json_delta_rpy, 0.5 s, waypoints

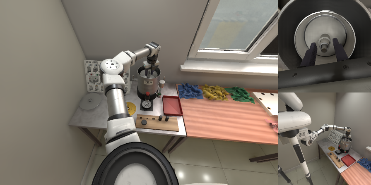R 897 -140 238, 13 5 -99, 34 -94 0, 40. Base. Camera 249 -6 743, 66 -5 -75, -8 -100 0

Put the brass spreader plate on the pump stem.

{"arm": {"position": {"x": -48.2, "y": 24.0, "z": 70.0}, "rotation": {"roll": 0.0, "pitch": 0.1, "yaw": 0.2}, "grip": 0.44}, "base": {"forward": -0.1, "left": 0.3, "turn_left": 0.0}}
